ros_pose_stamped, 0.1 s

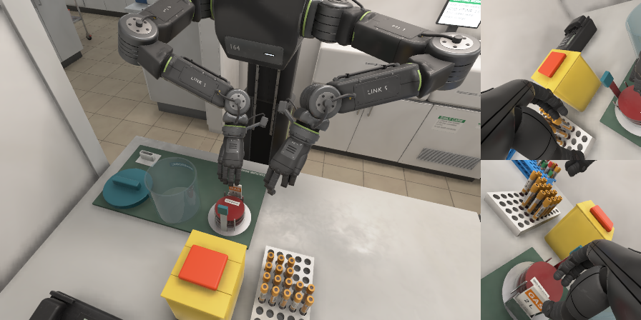R 465 98 133, 6 0 -100, 94 33 6, 28, tips 13 19 104, 17 60 106, 3 60 106, -11 60 103, -23 62 92. L 502 223 221, 0 -1 -100, -97 25 0, 47, tips 13 -8 105, 20 -65 105, 5 -70 105, -8 -34 55, -18 -32 51. Base. Camera 912 297 711, -64 -27 -72, -40 91 2
right_pose: {position: {x: 0.4645, y: 0.0978, z: 0.1328}, orientation: {x: 0.579, y: 0.815, z: 0.018, w: 0.025}}
right_gripper: {position: 0.0281}
right_thumb: {thumb_x: 0.0129, thumb_y: 0.0192, thumb_z: 0.1042}
right_index: {index_x: 0.0172, index_y: 0.0598, index_z: 0.1056}
right_middle: {middle_x: 0.0029, middle_y: 0.0599, middle_z: 0.1055}
right_ring: {ring_x: -0.0109, ring_y: 0.0601, ring_z: 0.1026}
right_little: {little_x: -0.0232, little_y: 0.0617, little_z: 0.0921}
left_pose: {position: {x: 0.5024, y: 0.2230, z: 0.2211}, orientation: {x: 0.612, y: -0.791, z: 0.002, w: 0.003}}
left_gripper: {position: 0.0469}
left_thumb: {thumb_x: 0.0128, thumb_y: -0.0081, thumb_z: 0.1046}
left_index: {index_x: 0.0195, index_y: -0.0652, index_z: 0.1053}
left_middle: {middle_x: 0.0053, middle_y: -0.0700, middle_z: 0.1053}
left_ring: {ring_x: -0.0079, ring_y: -0.0340, ring_z: 0.0553}
left_little: {little_x: -0.0178, little_y: -0.0324, little_z: 0.0506}
base: {forward: 0.0000, left: 0.0000, turn_left: 0.000}

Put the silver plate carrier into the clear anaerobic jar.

right_pose: {position: {x: 0.4571, y: 0.0451, z: 0.1574}, orientation: {x: 0.557, y: 0.830, z: 0.028, w: 0.028}}
right_gripper: {position: 0.0420}
right_thumb: {thumb_x: 0.0130, thumb_y: 0.0121, thumb_z: 0.1042}
right_index: {index_x: 0.0172, index_y: 0.0669, index_z: 0.1055}
right_middle: {middle_x: 0.0029, middle_y: 0.0666, middle_z: 0.1055}
right_ring: {ring_x: -0.0109, ring_y: 0.0669, ring_z: 0.1026}
right_little: {little_x: -0.0226, little_y: 0.0681, little_z: 0.0919}
left_pose: {position: {x: 0.5273, y: 0.1807, z: 0.2081}, orientation: {x: 0.666, y: -0.746, z: 0.001, w: 0.002}}
left_gripper: {position: 0.0302}
left_thumb: {thumb_x: 0.0128, thumb_y: -0.0190, thumb_z: 0.1046}
left_index: {index_x: 0.0195, index_y: -0.0602, index_z: 0.1053}
left_middle: {middle_x: 0.0053, middle_y: -0.0621, middle_z: 0.1053}
left_ring: {ring_x: -0.0080, ring_y: -0.0340, ring_z: 0.0552}
left_little: {little_x: -0.0178, little_y: -0.0324, little_z: 0.0505}
